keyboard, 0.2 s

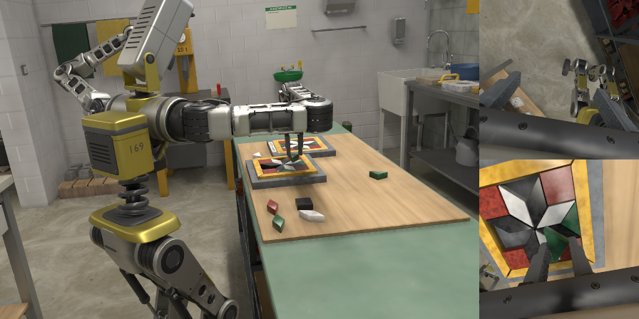R 155 414 1323, 0 100 0, 100 0 9, 29. L -398 189 1569, 0 100 0, 77 0 -64, 110. Base. Camera 1368, -2 31 95, 100 8 0

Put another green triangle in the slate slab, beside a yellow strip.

R> a42 f2 w6 e1 x10
